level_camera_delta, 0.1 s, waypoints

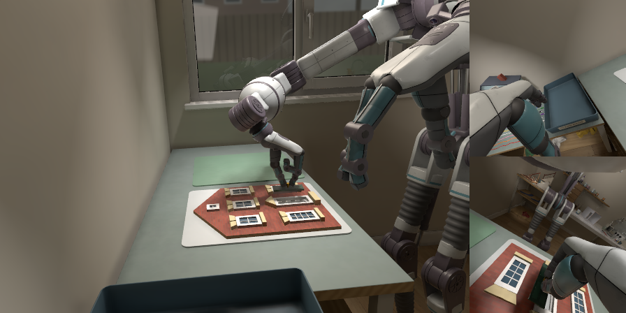R 150 343 942, 2 100 0, 100 -2 1, 0, tips 21 46 153, 24 73 155, 9 56 78. L 199 119 375, -2 100 -1, 95 2 30, 119, tips 21 13 152, 30 -130 154, 6 -130 154. Base. Camera 418, -1 26 96, 100 5 0

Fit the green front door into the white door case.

R506505481500493500501t501507498i501494498m500500500 L500500501500500500500 B500500500
